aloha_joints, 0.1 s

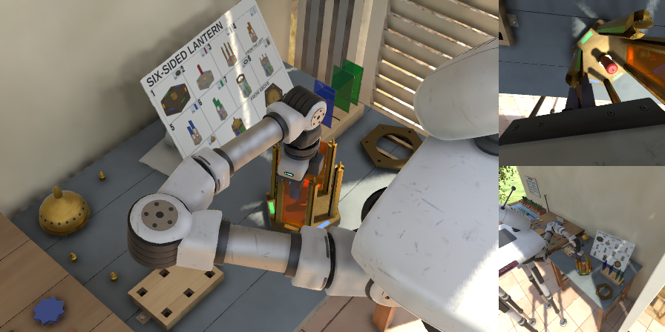R joints -39 97 83 137 80 89 -112, 520 -161 136, 0 0 -100, 24 -97 0, 2. Torso joints 628. Base. Camera 74 600 1123, 41 -56 -72, -80 -60 1
[-0.689, 1.702, 1.452, 2.394, 1.390, 1.557, -1.952, 0.02, 0.628, 0.000, 0.000, 0.000]

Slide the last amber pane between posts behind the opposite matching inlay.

[-0.689, 1.701, 1.454, 2.396, 1.393, 1.555, -1.953, 0.19, 0.628, 0.000, 0.000, 0.000]
